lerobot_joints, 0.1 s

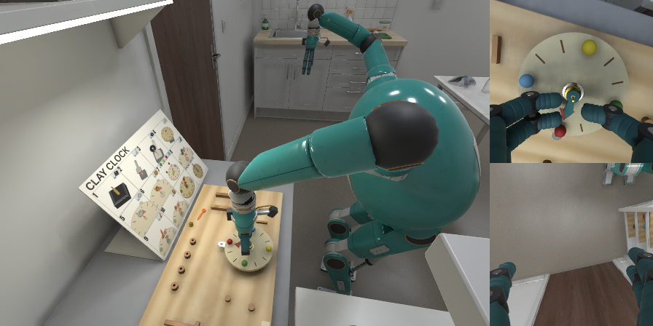R joints 7 107 47 96 -70 114 112, 386 -471 263, 0 0 -100, 0 100 0, 126, tips 0 -75 146, 12 74 147, -12 74 147. L joints 28 131 -29 116 -59 53 126, 370 465 59, -1 0 -100, -39 92 0, 19, tips 0 19 130, 12 -17 131, -12 -17 131. Torso joints 386. Base. Camera 208 841 645, 30 -73 -61, -93 -36 -3
{"right_j1.pos": 7.2, "right_j2.pos": 106.9, "right_j3.pos": 47.0, "right_j4.pos": 96.3, "right_j5.pos": -70.4, "right_j6.pos": 113.9, "right_j7.pos": 111.8, "right_grip.pos": 100, "right_thumb_x.pos": 0.0, "right_thumb_y.pos": -74.9, "right_thumb_z.pos": 145.6, "right_index_x.pos": 11.5, "right_index_y.pos": 73.6, "right_index_z.pos": 146.7, "right_middle_x.pos": -11.5, "right_middle_y.pos": 73.6, "right_middle_z.pos": 146.7, "left_j1.pos": 27.8, "left_j2.pos": 131.1, "left_j3.pos": -28.9, "left_j4.pos": 116.3, "left_j5.pos": -59.2, "left_j6.pos": 52.9, "left_j7.pos": 125.8, "left_grip.pos": 15, "left_thumb_x.pos": 0.0, "left_thumb_y.pos": 18.7, "left_thumb_z.pos": 129.7, "left_index_x.pos": 11.5, "left_index_y.pos": -17.3, "left_index_z.pos": 130.6, "left_middle_x.pos": -11.5, "left_middle_y.pos": -16.9, "left_middle_z.pos": 130.9, "t1.pos": 385.5, "forward.pos": 0.0, "left.pos": 0.0, "turn_left.pos": 0.0}

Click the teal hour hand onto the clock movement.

{"right_j1.pos": 7.2, "right_j2.pos": 106.8, "right_j3.pos": 47.0, "right_j4.pos": 96.3, "right_j5.pos": -70.5, "right_j6.pos": 114.0, "right_j7.pos": 111.8, "right_grip.pos": 100, "right_thumb_x.pos": 0.0, "right_thumb_y.pos": -74.9, "right_thumb_z.pos": 145.6, "right_index_x.pos": 11.5, "right_index_y.pos": 73.6, "right_index_z.pos": 146.8, "right_middle_x.pos": -11.5, "right_middle_y.pos": 73.6, "right_middle_z.pos": 146.8, "left_j1.pos": 25.6, "left_j2.pos": 129.2, "left_j3.pos": -26.1, "left_j4.pos": 114.7, "left_j5.pos": -60.5, "left_j6.pos": 53.9, "left_j7.pos": 126.6, "left_grip.pos": 15, "left_thumb_x.pos": 0.0, "left_thumb_y.pos": 18.6, "left_thumb_z.pos": 129.8, "left_index_x.pos": 11.5, "left_index_y.pos": -17.4, "left_index_z.pos": 131.0, "left_middle_x.pos": -11.5, "left_middle_y.pos": -17.1, "left_middle_z.pos": 131.0, "t1.pos": 385.5, "forward.pos": -0.1, "left.pos": 0.0, "turn_left.pos": 0.0}
